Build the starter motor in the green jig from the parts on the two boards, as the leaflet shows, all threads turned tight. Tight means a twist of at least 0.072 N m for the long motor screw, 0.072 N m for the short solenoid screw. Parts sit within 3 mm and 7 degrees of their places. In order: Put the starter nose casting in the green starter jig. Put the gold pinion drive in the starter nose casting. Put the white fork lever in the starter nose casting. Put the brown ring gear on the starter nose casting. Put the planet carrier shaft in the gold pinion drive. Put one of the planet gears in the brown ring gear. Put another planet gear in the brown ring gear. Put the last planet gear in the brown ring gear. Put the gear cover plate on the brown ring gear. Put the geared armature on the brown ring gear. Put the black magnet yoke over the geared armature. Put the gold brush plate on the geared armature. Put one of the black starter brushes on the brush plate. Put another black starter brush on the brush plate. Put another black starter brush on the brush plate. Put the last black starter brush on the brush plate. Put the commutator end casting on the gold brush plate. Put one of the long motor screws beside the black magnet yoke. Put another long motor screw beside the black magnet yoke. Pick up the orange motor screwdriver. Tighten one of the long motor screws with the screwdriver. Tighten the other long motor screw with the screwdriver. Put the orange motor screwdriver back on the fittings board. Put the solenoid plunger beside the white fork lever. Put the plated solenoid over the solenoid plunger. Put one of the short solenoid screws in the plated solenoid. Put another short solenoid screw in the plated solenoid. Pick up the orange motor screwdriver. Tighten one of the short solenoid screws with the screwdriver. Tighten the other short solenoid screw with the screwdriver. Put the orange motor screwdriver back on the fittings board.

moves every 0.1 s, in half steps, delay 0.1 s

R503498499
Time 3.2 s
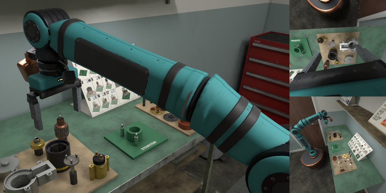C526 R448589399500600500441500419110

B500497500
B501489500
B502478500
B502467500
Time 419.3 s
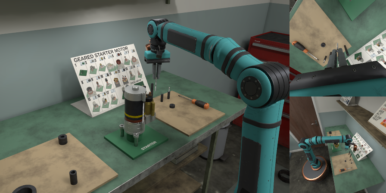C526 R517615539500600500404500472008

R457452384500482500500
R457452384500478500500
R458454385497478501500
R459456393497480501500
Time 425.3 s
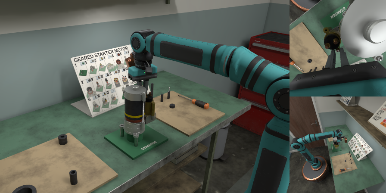C526 R502620500500600500412500453015

R509472516500504500500
R521480537500508500500
R534496567500514500500
R545512589500518500500
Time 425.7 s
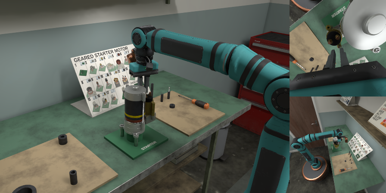C526 R504616503500600500411500455015

R550524603500518500500
R555528608501518498535
R556528609503516499500
R555530611503516499500
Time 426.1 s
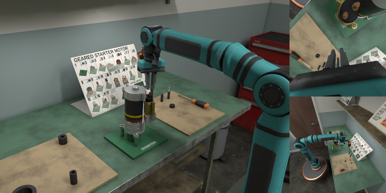C526 R512619521500600499406500465021

R555530611502514501500
R555530611501514498500
R556530609501516498500
R555528608501516498500
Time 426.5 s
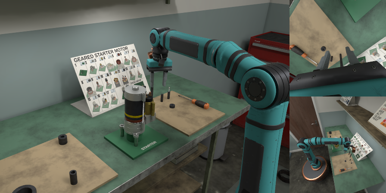C526 R522625542500600499403500475050

R555530608503516499500
R552528609503516499500
R551528602503514499500
R545524591500512500500
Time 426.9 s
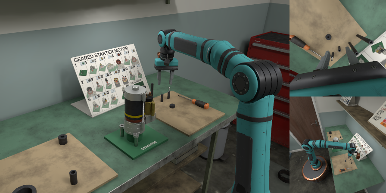C526 R532631563500600500401500485050

R535516569500508500500
R523510545501506498500
R512502520
R504500505
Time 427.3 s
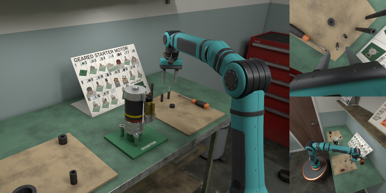C526 R539635578500600499400500491050

R501498498502500501500
hold
R499496497
R499496497
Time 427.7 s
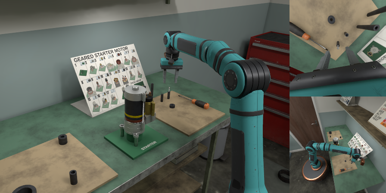C526 R540636578500600500400500492050

hold
hold
R500496496
hold
hold
R499496497
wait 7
R501506498500500500473
R502516497
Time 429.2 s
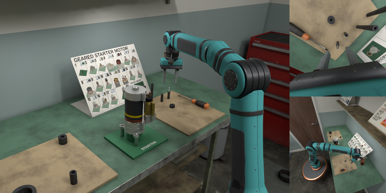C526 R540635578500600500400500492050

R502532497
R502538497
R501534498
R501524498
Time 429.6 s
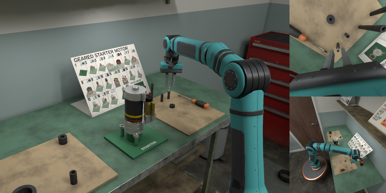C526 R540642578500600500400500492023

hold
R499502497
hold
R500498496500500500477
